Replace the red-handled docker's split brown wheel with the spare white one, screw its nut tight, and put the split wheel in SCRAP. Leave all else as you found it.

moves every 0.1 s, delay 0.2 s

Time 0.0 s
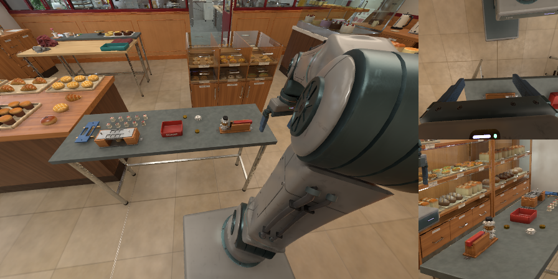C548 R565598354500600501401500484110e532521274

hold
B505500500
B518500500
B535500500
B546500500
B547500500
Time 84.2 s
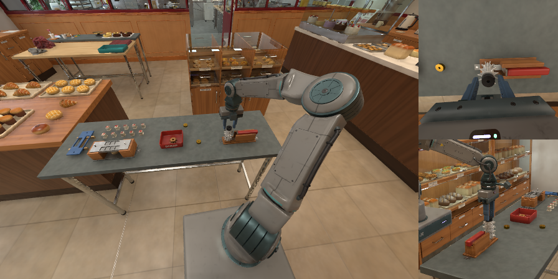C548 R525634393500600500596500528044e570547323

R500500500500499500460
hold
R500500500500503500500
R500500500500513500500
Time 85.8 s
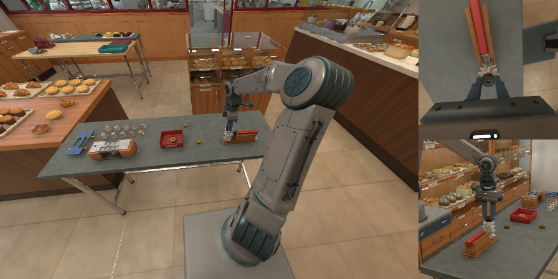C548 R526634393500600500470500405029e550536318

R499501501500559500500
R499501501500560500500e488497499
R499502501500560499500
R499502500500559499500
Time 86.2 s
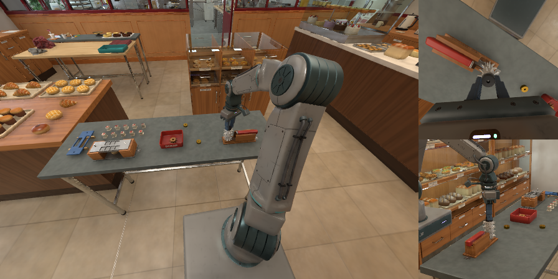C548 R525634393500600500408500460029e543534318

R500502500501559499500
R500502500500560499500
R500502500500560499500
R500502500500560499500
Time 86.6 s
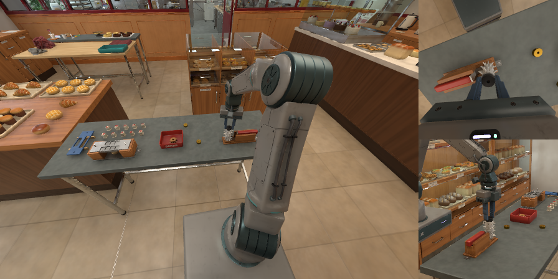C548 R525634393500600500406500534029e537533317

R500502500500559500500e491499500
R500502500500559500500
R500502500500560500500
R501502500500560499500
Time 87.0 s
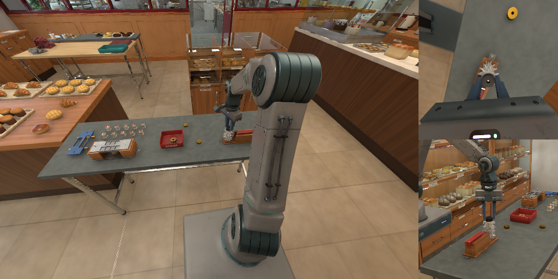C548 R525634394500600500474500597029e533533317

R501502500500560499500
R501502500500559500500
R501502499499559500500
R500502499499559500500e492501501
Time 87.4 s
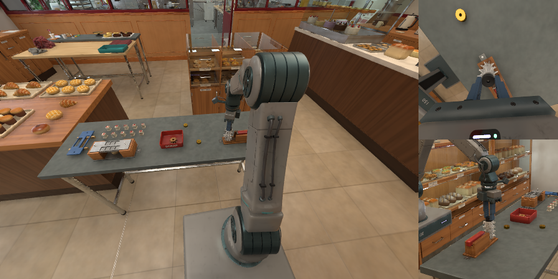C548 R525634394500600501547499588029e528532316

R500503499499556500500
R500502499499543500500
R500502499499529500500
R500502499499515500500
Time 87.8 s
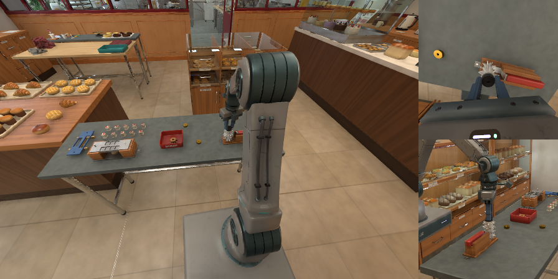C548 R525634394500600501595500531029e524533316

hold
hold
R500502499499499500514
hold
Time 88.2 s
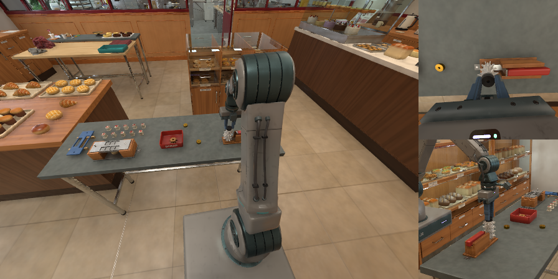C548 R525634394500600501598500517029e523533316

hold
R500501500
R500500500500498500500
R500500500500486500500
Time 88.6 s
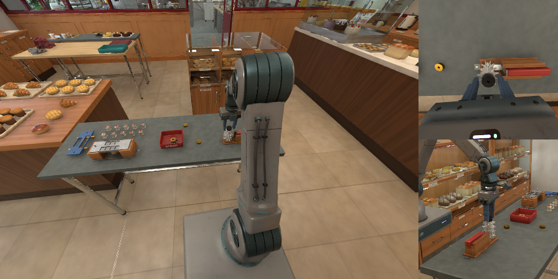C548 R525634393500600500598500518043e523533317

R500500500500471501500
R500500500500455501500
R501500500500445501500
R500500500500440500500
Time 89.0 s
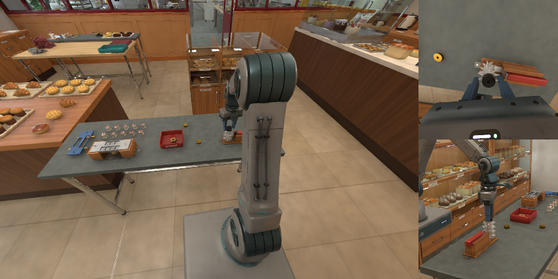C548 R525634393500600500585500553043e525533317

R500500500500439500500
R500499500500438501500
R500499500500438501500e516500500
R501500500500438501500
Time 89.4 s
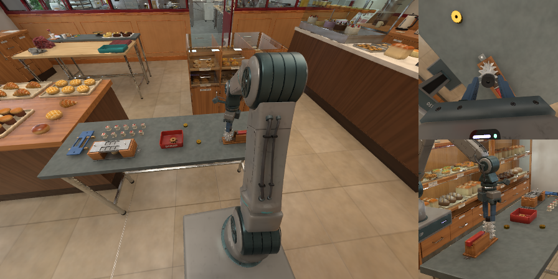C548 R525634393500600500513500599043e530533317

R500500500500439500500
R500500500500439500500
R500500500500439501500
R500500500499438501500
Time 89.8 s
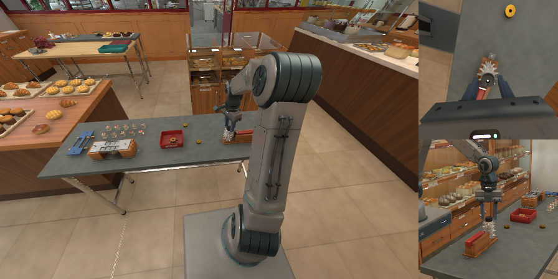C548 R525634393500600500431500573043e535533317

R500500500500438500500
R500500500500439500500
R500500500500439500500e516503501
R500500500500439501500
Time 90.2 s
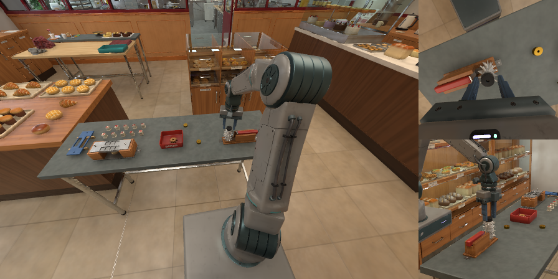C548 R526634393500600500402500482043e540534317

R500500500500438501500
R500500500500438500500
R500500500500439500500
R500499500500439500500
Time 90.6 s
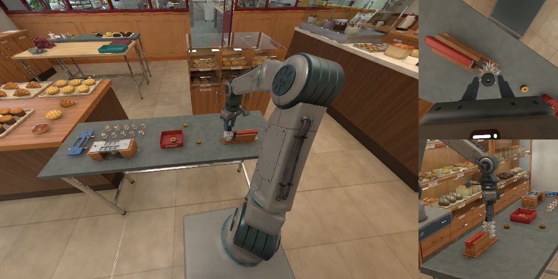C548 R525634393500600500452500412043e547535318

R501499500500439500500e520507503
R500500500500438500500
R500500500500438501500
R500500500500439501500
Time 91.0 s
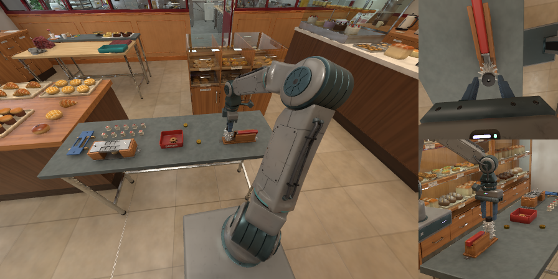C548 R525634393500600500538500408043e554538319

R500500500500439500500
R501500500500439500500
R500500500500439500500e524514506
R500500500500444500500
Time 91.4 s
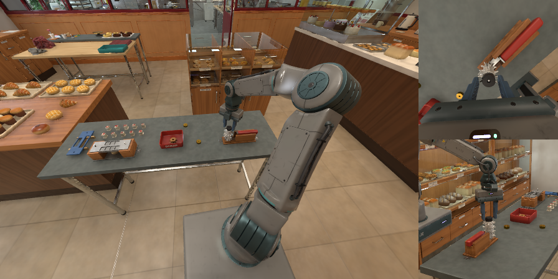C548 R525634393500600500592500460043e562542321

R500500500500453500500
R500500500500470500500
R500500500500485500460
R500500500500495500460
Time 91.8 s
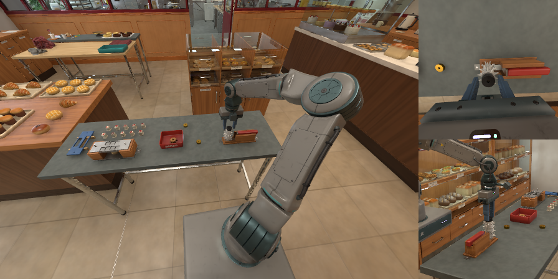C548 R526634393500600500596500528043e570547323

R500500500500499500460
hold
R500500500500502500500
R500500500500513500500
R500500500500526500500
